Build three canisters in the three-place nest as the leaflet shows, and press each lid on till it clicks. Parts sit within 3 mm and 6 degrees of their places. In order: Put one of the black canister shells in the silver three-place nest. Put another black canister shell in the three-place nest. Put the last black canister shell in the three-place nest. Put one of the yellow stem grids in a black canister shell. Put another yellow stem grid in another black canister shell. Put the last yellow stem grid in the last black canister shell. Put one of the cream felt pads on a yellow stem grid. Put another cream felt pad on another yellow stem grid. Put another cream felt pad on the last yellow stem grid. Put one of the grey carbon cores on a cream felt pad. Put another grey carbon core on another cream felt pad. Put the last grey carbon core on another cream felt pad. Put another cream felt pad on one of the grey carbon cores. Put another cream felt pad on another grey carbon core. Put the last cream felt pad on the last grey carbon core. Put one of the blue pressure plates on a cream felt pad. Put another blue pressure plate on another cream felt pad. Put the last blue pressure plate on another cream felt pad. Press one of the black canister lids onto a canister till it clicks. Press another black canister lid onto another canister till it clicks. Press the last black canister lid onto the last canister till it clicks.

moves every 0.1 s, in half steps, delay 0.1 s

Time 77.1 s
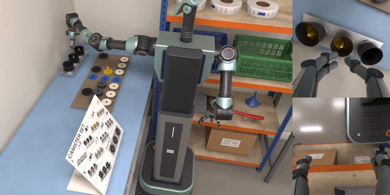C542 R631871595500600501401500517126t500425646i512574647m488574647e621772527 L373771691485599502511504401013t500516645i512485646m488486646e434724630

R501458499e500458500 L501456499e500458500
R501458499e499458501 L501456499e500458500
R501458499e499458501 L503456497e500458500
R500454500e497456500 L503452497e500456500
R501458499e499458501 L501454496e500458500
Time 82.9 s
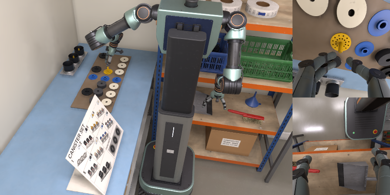C542 R631825595500600501401500517126t500425646i512574647m488574647e621725528 L441787663469595496511500401021t500519645i512482647m488482646e437703595

L501532499t500496500
L503524500t500496500i500505500m500505500
L503516500t500496500i500505500m500505500
L500508500t500496500i500505500m500505500
Lt500496500i500505500m500505500
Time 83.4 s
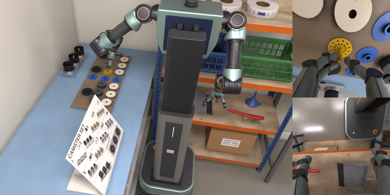C542 R631825595500600501401500517126t500425646i512574647m488574647e621725528 L441795663469595496511500401009t500514645i512488647m488488647e443711593

L501498499t500496500i500505500m500505500
Lt500501500i500501500m500505500
Lt500498499i500502499m500502499
Lm500501499
L500496500t500496499i500502499m500501499
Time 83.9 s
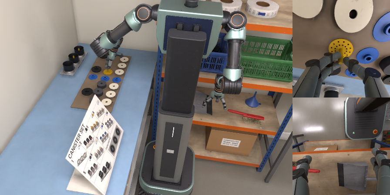C542 R631825595500600501401500517126t500425646i512574647m488574647e621725528 L441795663469595496511500401004t500512646i512491647m488493647e443711593

L499484501
L494468503
L477458514501500499500
L457456525
L434456533
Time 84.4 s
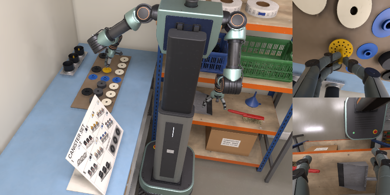C542 R631825595500600501401500517126t500425646i512574647m488574647e621725528 L439790664469595497511500401003t500511645i512492647m488492647e438704595

L414458535500500497500
L406462529
L401466524
L401470515501500499500
L398470509
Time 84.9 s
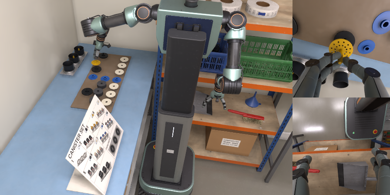C542 R631825595500600501401500517126t500425646i512574647m488574647e621725528 L416780672471596497511500401002t500511645i512492647m488492647e429685604

L394472499500500497500
L397478491
L394480483
L399482476
L411486472501500499500
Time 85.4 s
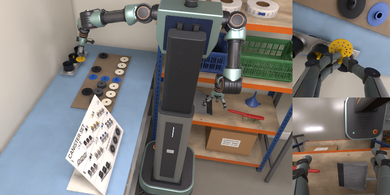C542 R631825595500600501401500517126t500425646i512574647m488574647e621725528 L391774672473596497511500401002t500511645i512492647m488492647e428678608

L426492469
L445498472
L464502477
L482502487
hold
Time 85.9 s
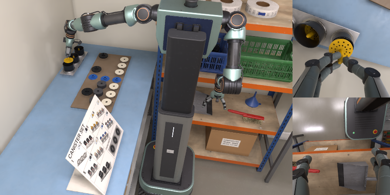C542 R631825595500600501401500517126t500425646i512574647m488574647e621725528 L370773664475597498511501401002t500511645i512492647m488492647e429683609

hold
hold
hold
hold
L503496497
hold
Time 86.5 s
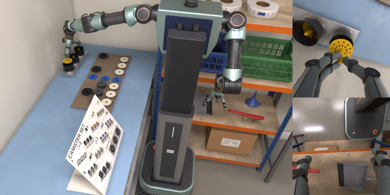C542 R631825595500600501401500517126t500425646i512574647m488574647e621725528 L369773664474597498511501401002t500511645i512492647m488492647e429683609

hold
hold
L501506499501500499500
L499518499
L500534497500500497500
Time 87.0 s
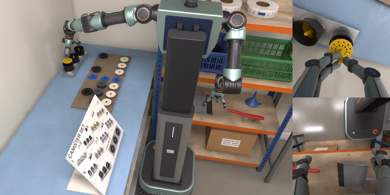C542 R631825595500600501401500517126t500425646i512574647m488574647e621725528 L369774664474597498511501401002t500511645i512492647m488492647e429684609

L500546500
L503552500
L503550500
L501540499
L504530499t500498499i500501500
